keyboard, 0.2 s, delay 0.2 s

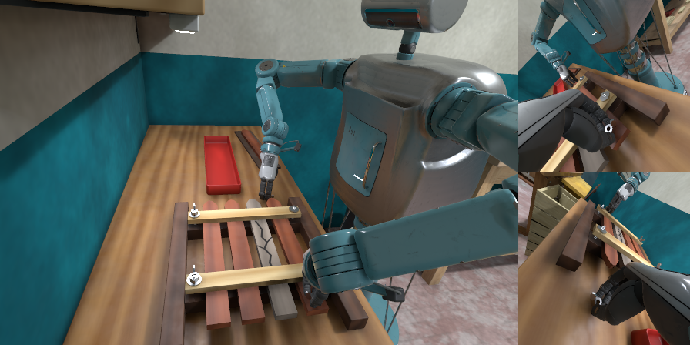R 67 505 781, 0 100 0, -24 0 -97, 10, tips 14 32 124, 22 59 126, 4 55 124. L 142 454 364, 0 100 0, -3 0 -100, 10, tips 14 -33 124, 21 -60 125, 4 -55 124. Base. Camera 520, 4 47 88, 100 -8 0

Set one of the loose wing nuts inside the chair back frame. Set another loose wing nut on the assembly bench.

R> r2 z15 thumb 1 -8 0 index 0 9 0 middle 0 10 1 L> r2 z16 thumb 1 9 0 index 0 -8 0 middle 0 -10 1
